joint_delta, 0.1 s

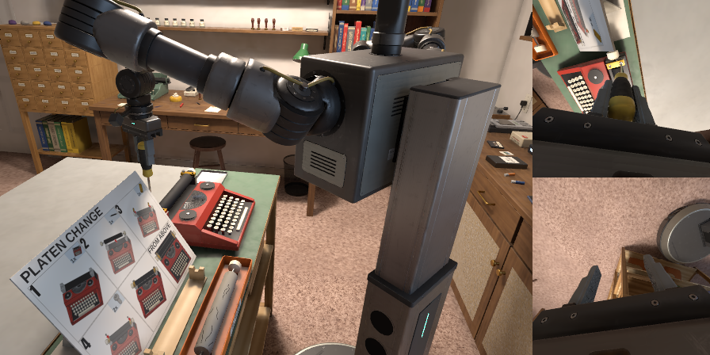R joints 113 64 -121 101 -78 8 55, 467 -495 1021, 0 0 -100, -94 34 0, 68. L joints 123 45 -131 106 -69 18 -111, 505 376 1076, 0 1 -100, 97 23 0, 29. Torso joints 805. Base. Camera -406 723 1472, 68 -59 -44, -65 -76 2

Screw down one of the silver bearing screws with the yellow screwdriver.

R499499500499501500500500 L496504506499499498214471 B500500500
